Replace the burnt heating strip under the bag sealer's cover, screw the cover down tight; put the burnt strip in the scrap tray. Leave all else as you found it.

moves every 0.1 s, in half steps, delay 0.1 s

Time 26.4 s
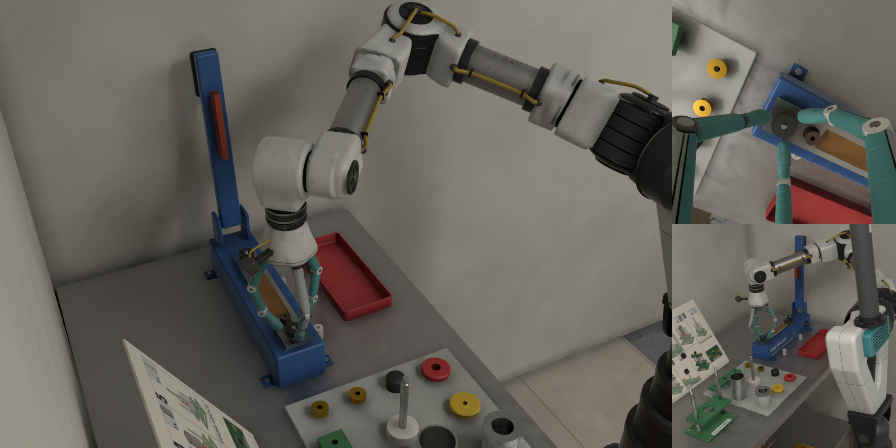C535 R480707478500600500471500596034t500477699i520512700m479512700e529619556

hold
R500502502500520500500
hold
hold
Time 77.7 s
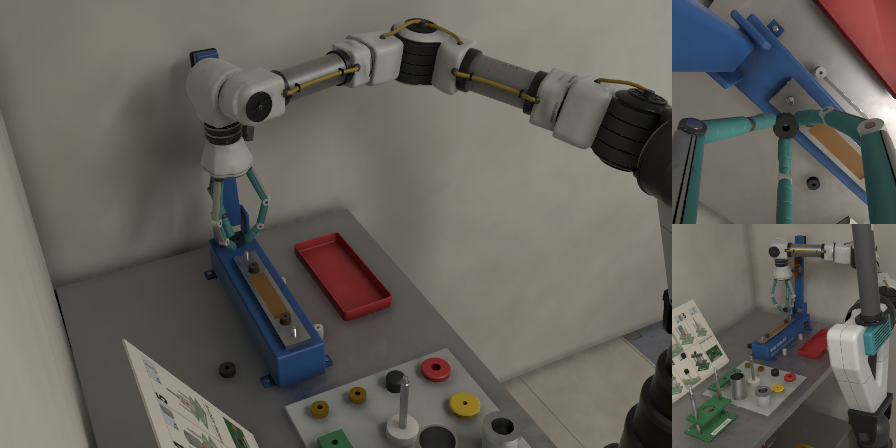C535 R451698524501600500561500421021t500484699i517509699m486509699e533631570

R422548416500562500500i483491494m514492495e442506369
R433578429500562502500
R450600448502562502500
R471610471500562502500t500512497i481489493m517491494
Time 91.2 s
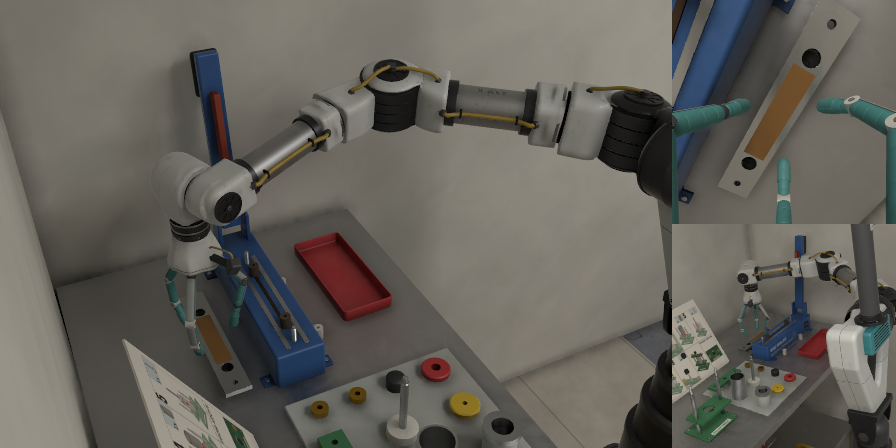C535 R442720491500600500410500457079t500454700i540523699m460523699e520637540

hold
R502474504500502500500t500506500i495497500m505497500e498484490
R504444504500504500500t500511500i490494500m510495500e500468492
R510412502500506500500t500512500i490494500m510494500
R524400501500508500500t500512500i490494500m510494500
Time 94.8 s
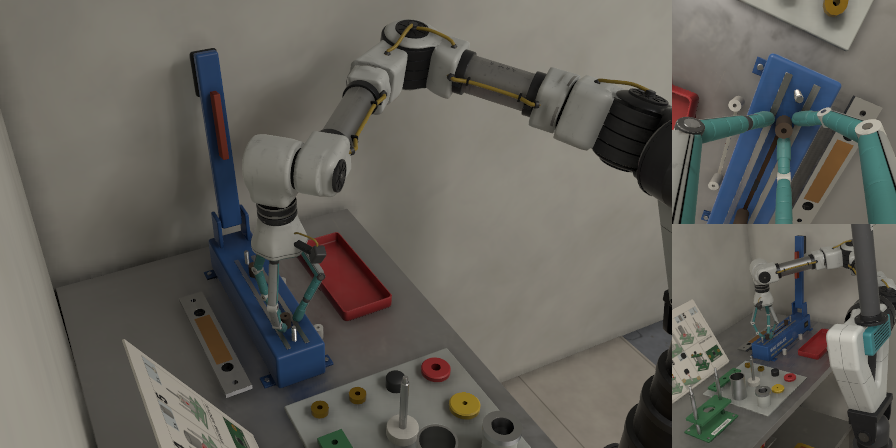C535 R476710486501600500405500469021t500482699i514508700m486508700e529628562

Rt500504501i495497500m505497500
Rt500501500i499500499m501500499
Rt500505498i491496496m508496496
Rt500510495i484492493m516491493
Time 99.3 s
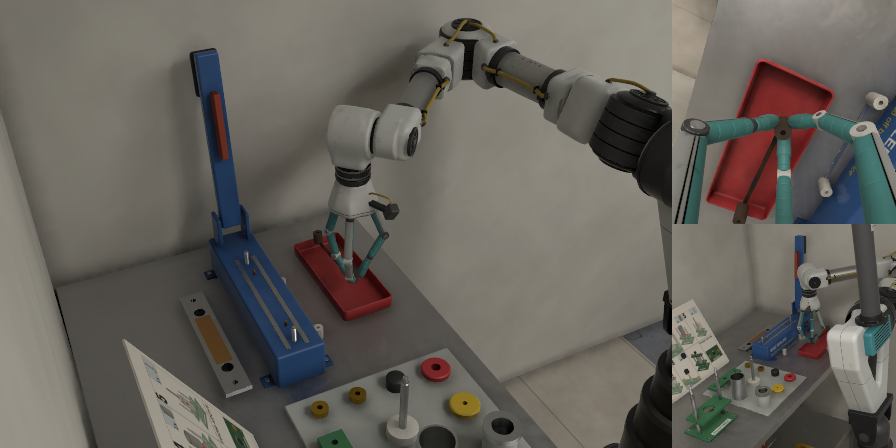C535 R504717524500600500406500466012t500488698i509506699m489507700e560641598

hold
R500514502
R500526500
R500540500
R500544498e486496491
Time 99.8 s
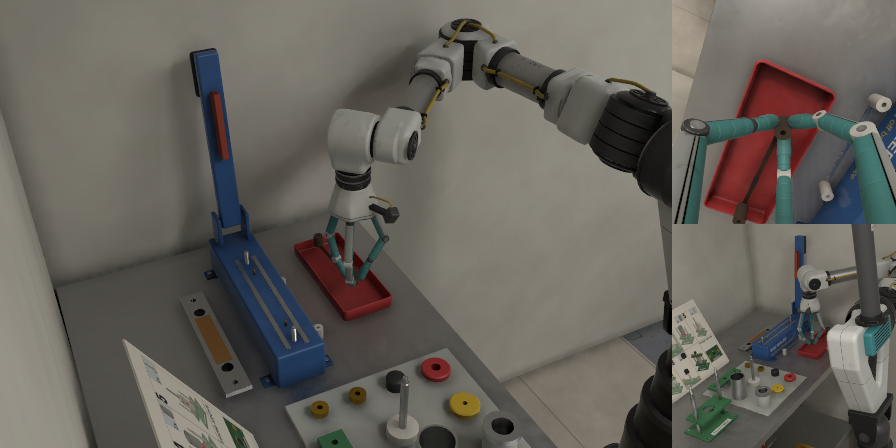C535 R504720523500600500406500466012t500488698i509506699m489507700e559641598

R500542500
R500534500
R500524502
hold
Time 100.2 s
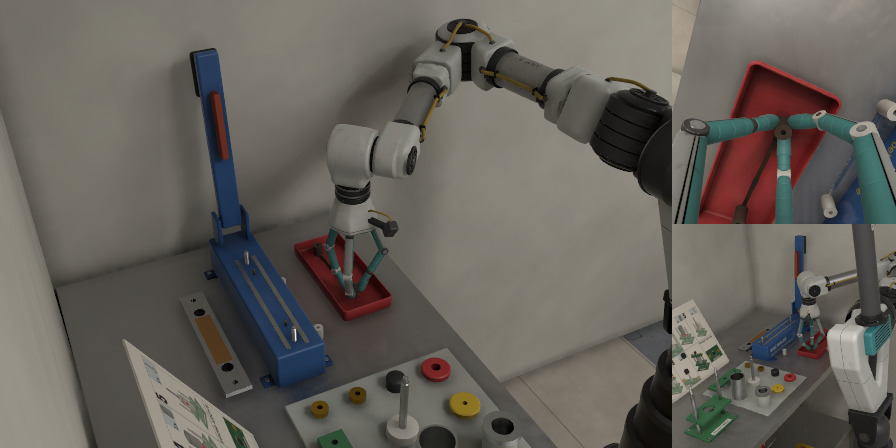C535 R504726523500600500406500466012t500488698i509506699m489507700e558641597

hold
hold
hold
Rt500505499i490496497m511494496
Rt500501500i500500501m500500501
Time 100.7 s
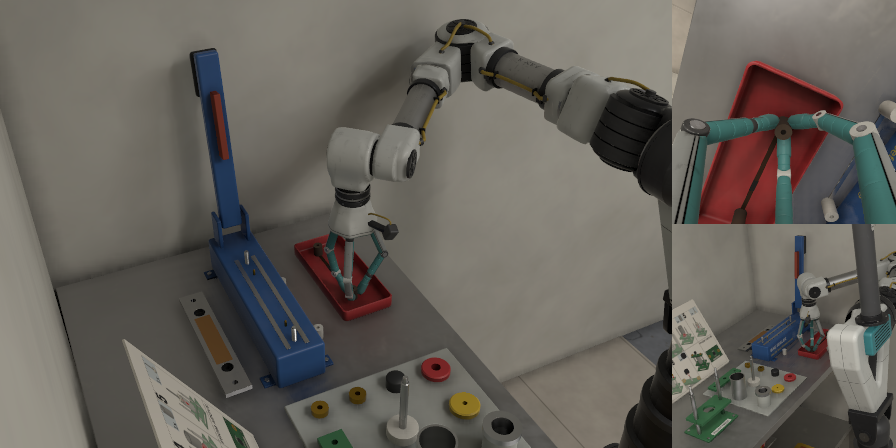C535 R504727523500600500406500466012t500488698i509506699m489507700e558641597

Rt500499500i501500500m499501500
Rt500499500i501501500m499501500
Rt500498499i501501499m499501499
Rt500497499i502501499m498501499
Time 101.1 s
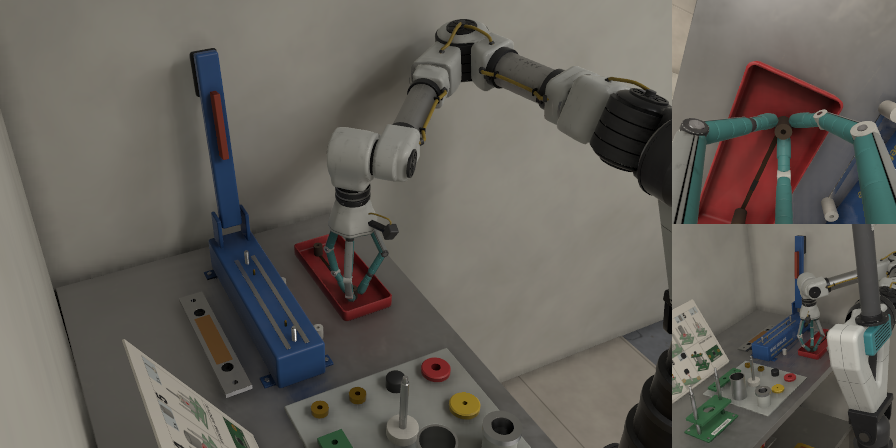C535 R504727523500600500406500466016t500486699i511507700m487508700e558641597

Rt500492500i508504499m493504499
Rt500494501i508504500
Rt500496501m496502500
hold
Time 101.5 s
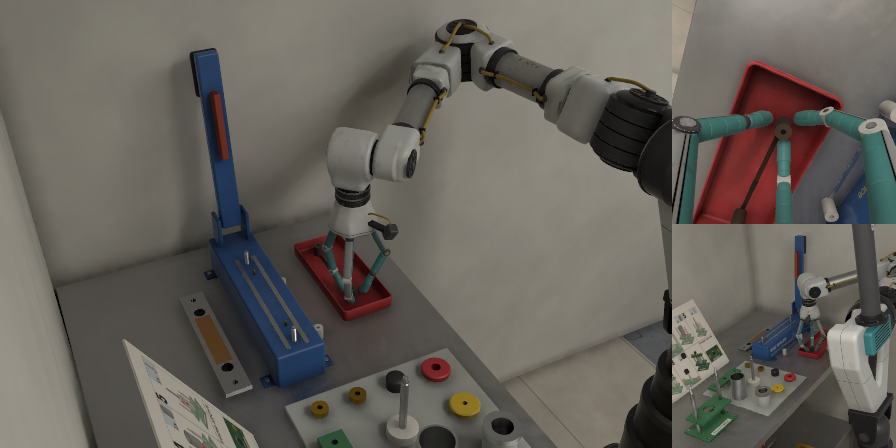C535 R504727523500600500406500466030t500479699i518510699m481511699e558641597

R502498502
R502488502t500499500
R500476502
R500466502
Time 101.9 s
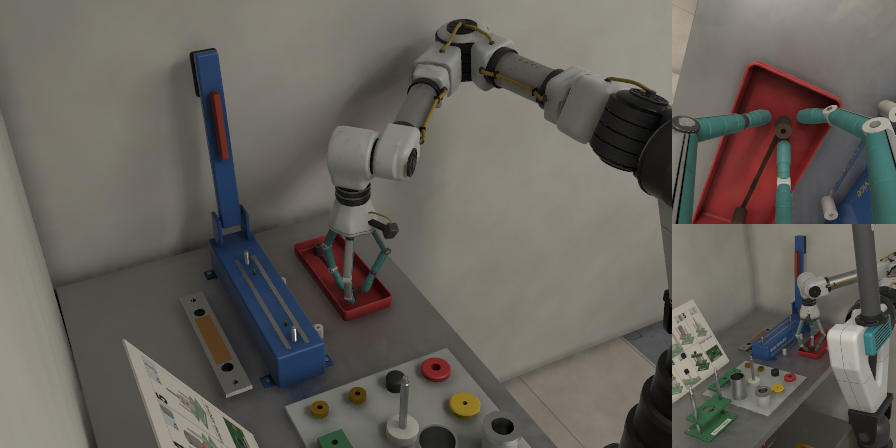C535 R504726523500600500406500466033t500477699i520511699m480511699e558641597

R498454498498498502500
R494442490496498510500
R485444469491498518500
R471458443489498523500
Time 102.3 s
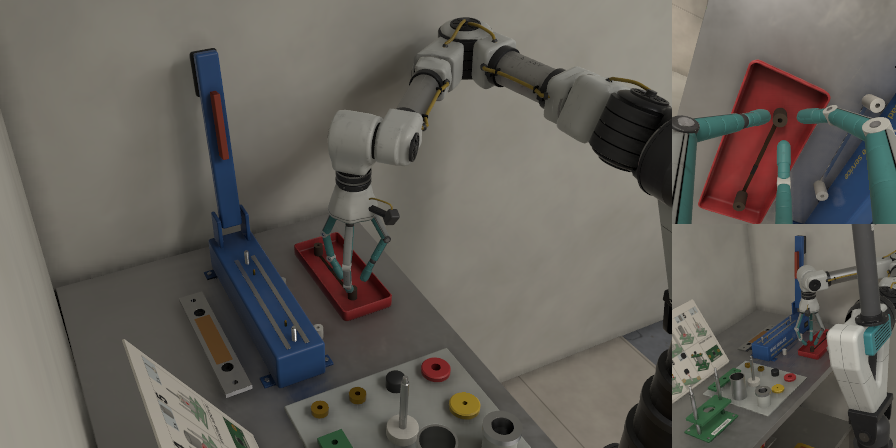C535 R503718522497600499406497466033t500477699i520511699m480511699e559641598

R460480424487498527500
R454496416487498527500
R460508422487498527500
R465510434487498525500e471494477
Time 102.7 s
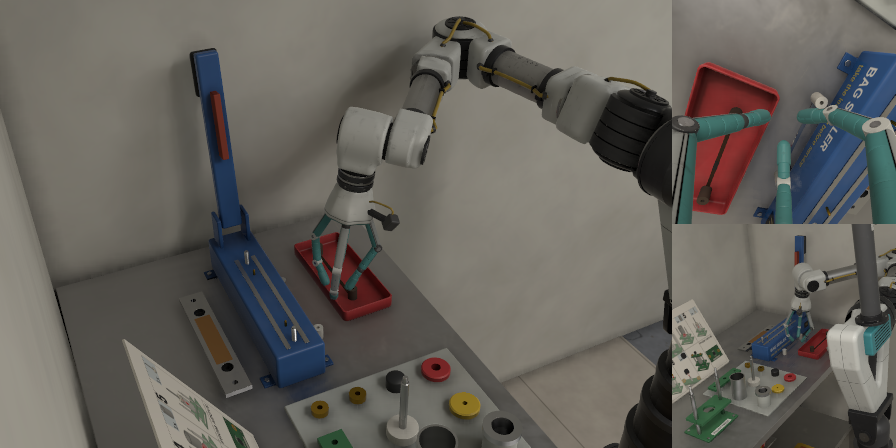C535 R496714509482598492408481465033t500477699i520511699m480511699e556639596

R476510453489498519500e481496483
Re488496489
hold
R500504500
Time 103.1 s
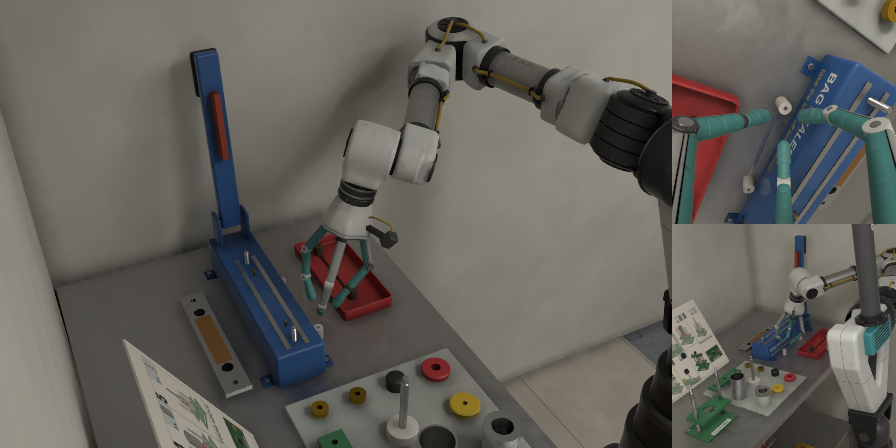C535 R491714501473595487411470466033t500477699i520511699m480511699e553639593

hold
hold
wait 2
R492502494
R487502487
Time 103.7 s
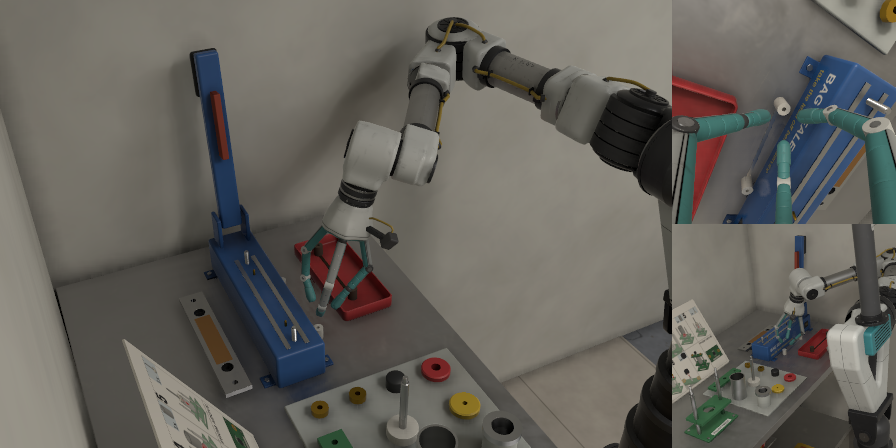C535 R491715501472595487411469466033t500477699i520511699m480511699e553639593

R487502485
hold
R498500500
R500500502
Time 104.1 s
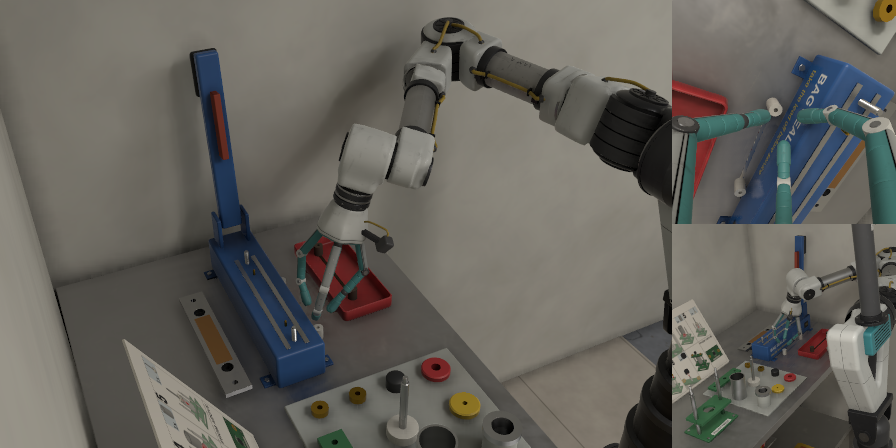C535 R489715498473595487411470466033t500477699i520511699m480511699e550638591

hold
hold
R500516504
R500530504502500502500
R500542504
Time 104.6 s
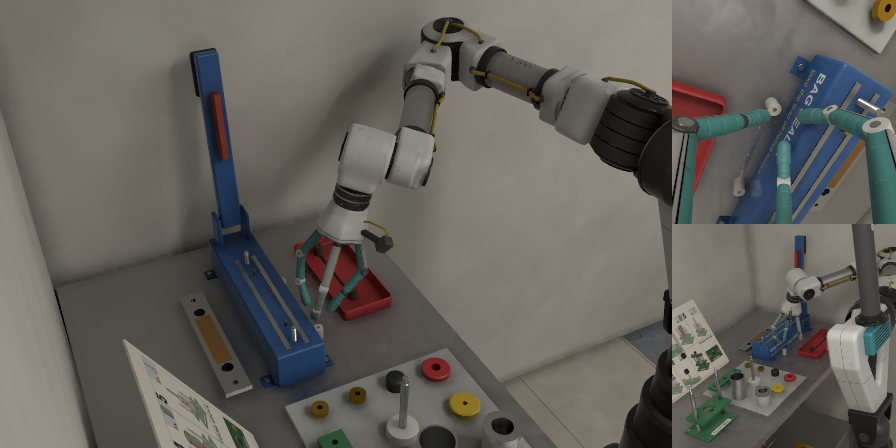C535 R489715498472595487411469466033t500477699i520511699m480511699e550638591

R500542502
R500530502
hold
R502508502
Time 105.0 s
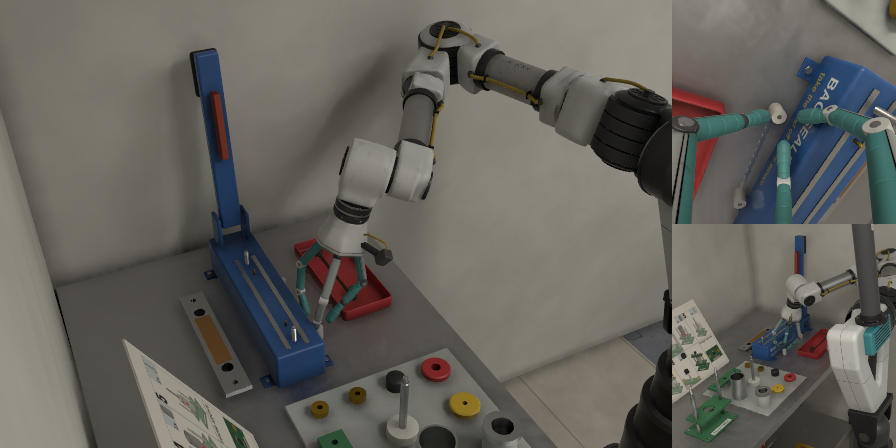C535 R488721498472595488411469466033t500477699i520511699m480511699e549640590

hold
hold
hold
hold
R502512502498500498500
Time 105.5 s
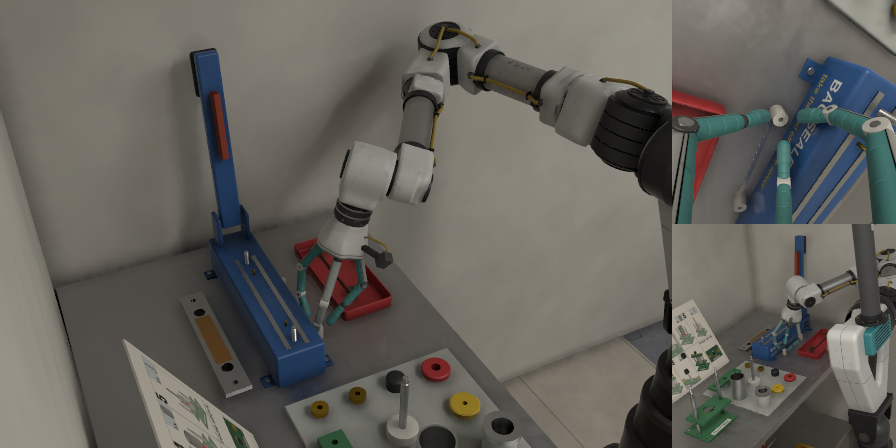C535 R489722498472595488411469466033t500477699i520511699m480511699e549640590

R502522502
R502528502
R502526502
R502518502
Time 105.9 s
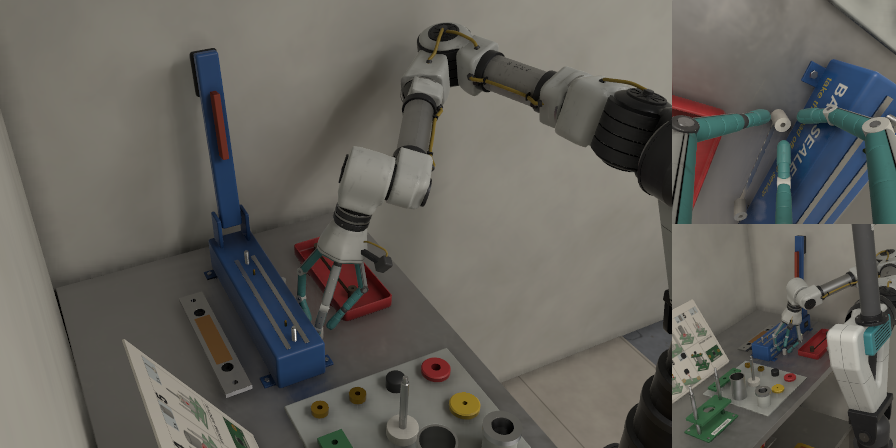C535 R489725498473595487411470466033t500477699i520511699m480511699e549640590

hold
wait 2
Rt500502500i498499500m502499500
Rt500504500i496498500m504498500
hold
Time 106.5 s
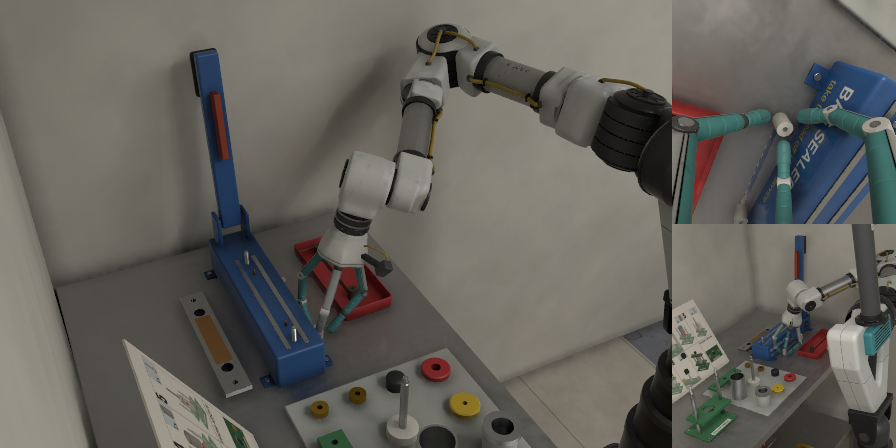C535 R489726498472595487411470466032t500477699i519511699m481511699e549641590

Rt500504500i496498500m504498500
Rt500504500i496498500m503498500
Rt500504500i496498500m503498500
Rt500504500i496498500m503498500
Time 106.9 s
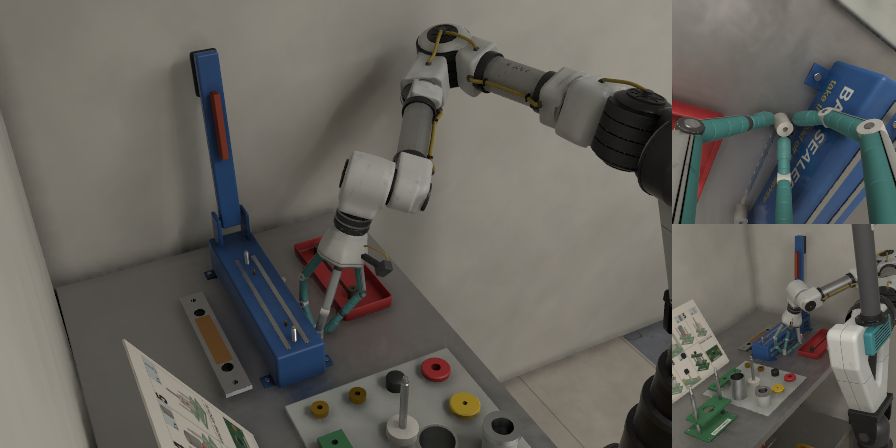C535 R489726498473595487411470466021t500483699i514508699m485508699e549641590

Rt500504500i496498500m503498500
Rt500504500i496498500m504498500
Rt500503499i495497498m505498498
Rt500508497i488493495m512493495
Rt500513494i482489491m518489491
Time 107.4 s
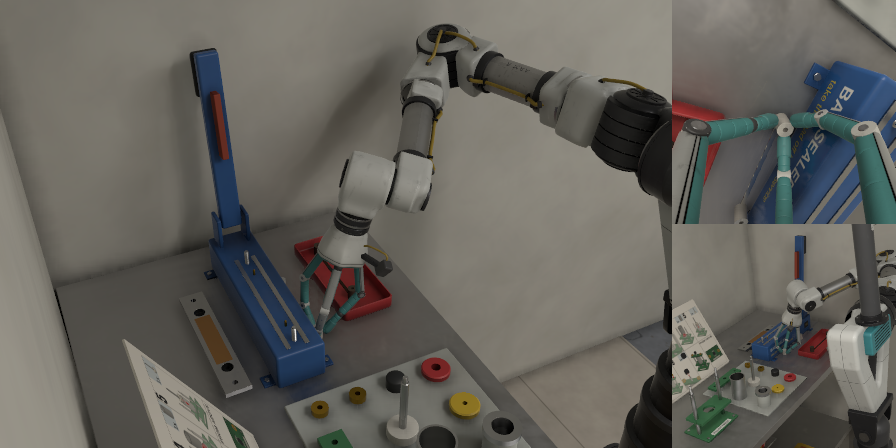C535 R489726498472595487411470466015t500487700i511507700m488507700e549641590

Rt500513495i482490492m518489492
R500500502502500502500
R500498502504500502500
R502496500506500504500
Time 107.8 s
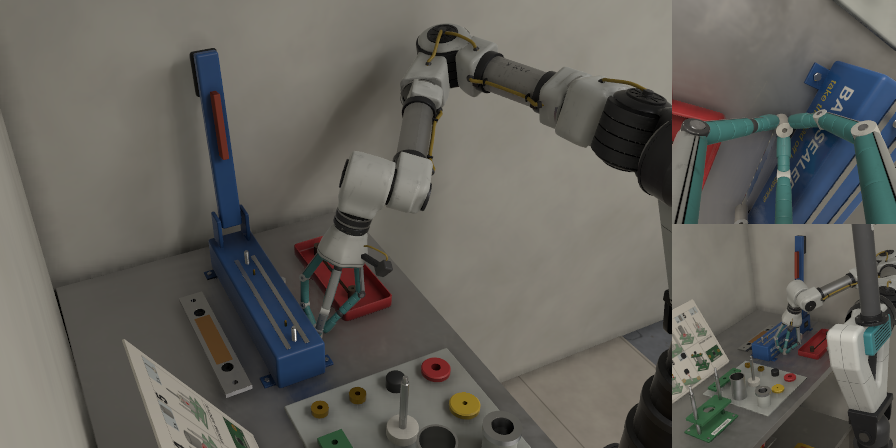C535 R489726498472595487411470466012t500488698i510505699m488506699e549641590

R502494500508500504500m519490492
R502492500
R502492502
R502488502
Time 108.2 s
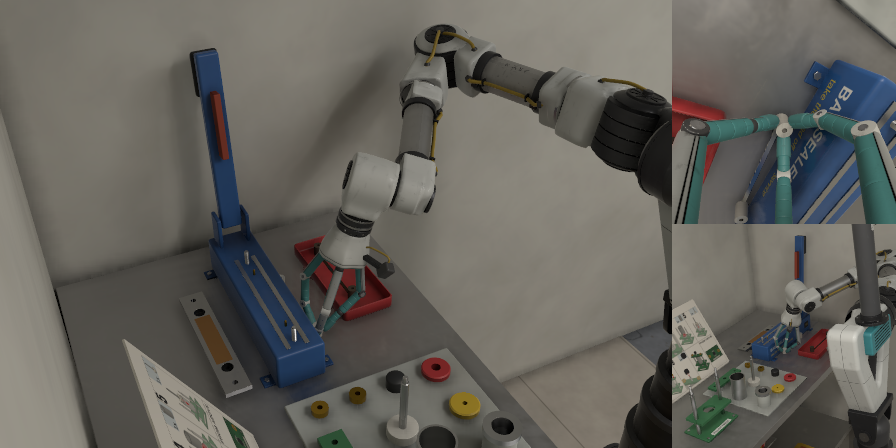C535 R489725498470595491412469465012t500488698i510506699m488506699e548640589

R502486502e494488494
R500480502
R500476502
R500468502i482492493
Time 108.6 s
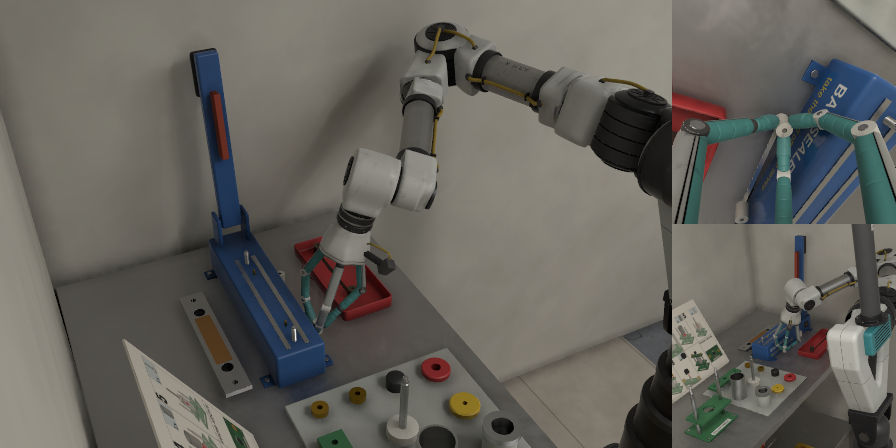C535 R489723498470595491412469465012t500488698i510506699m488506699e548639589

R502464502
R500472504
hold
hold
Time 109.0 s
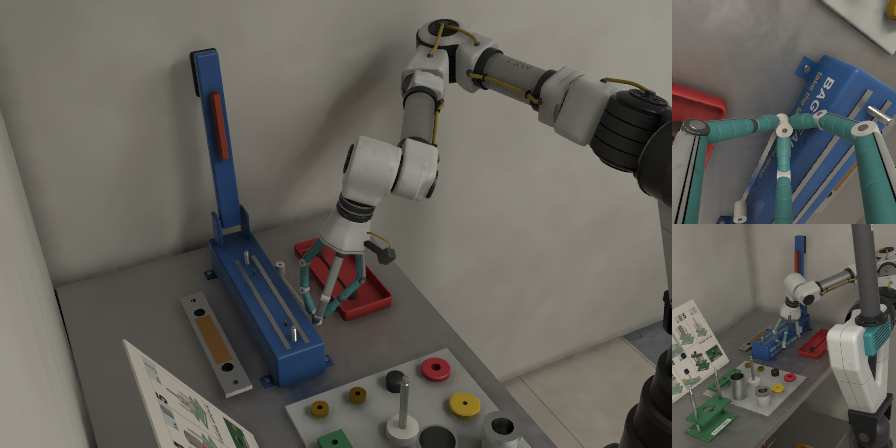C535 R489718498470595491412469465012t500488698i510506699m488506699e548638589

R500500502
hold
hold
R502482502
R502460502
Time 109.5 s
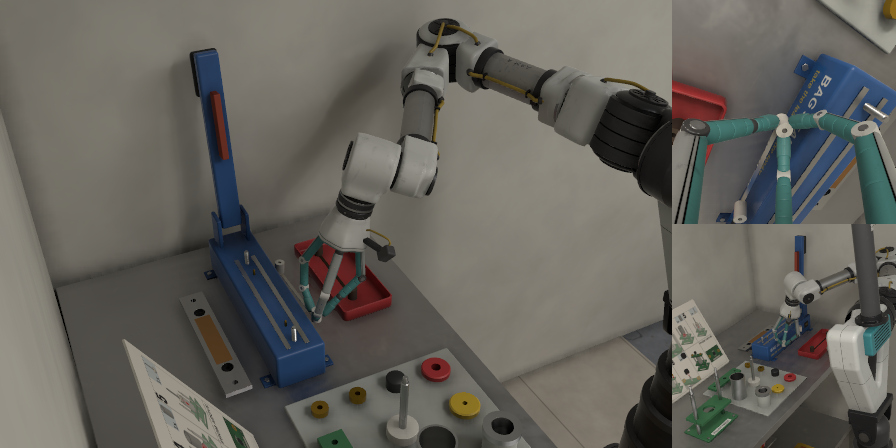C535 R489717498470595491412469465012t500488698i510506699m488506699e548638589

R502432502
R498414502500502498500
R490402494498504494500
R477400483498504490500e474452465
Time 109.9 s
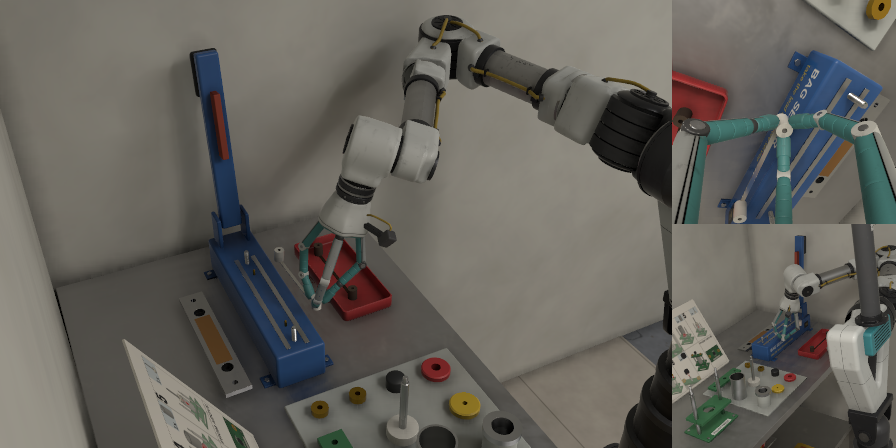C535 R489708498470595491412469465012t500488698i510506699m488506699e549636589

R456422462498504490500e455446444
R439452445498506490500e442448425
R439498443498506490500e440468421
R448534451498506490500e449486433
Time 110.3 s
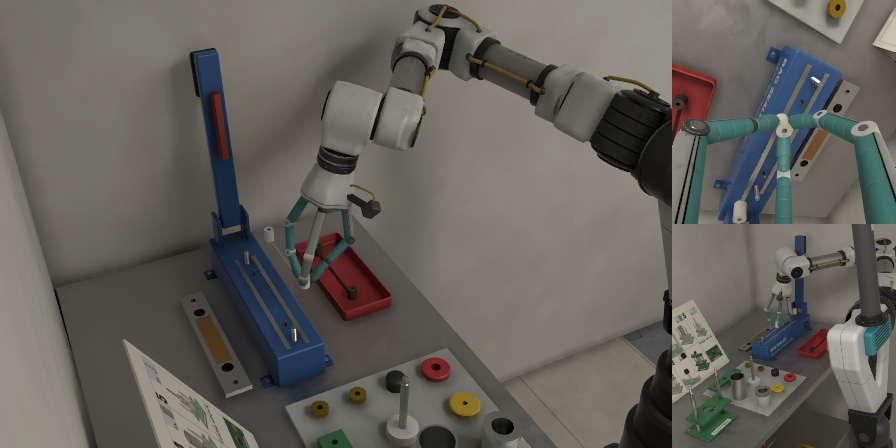C535 R483694493475596491409474467012t500488698i510506699m488506699e543628583

R467552470e466502456
R483550487e479506477
R496534498
R500518502
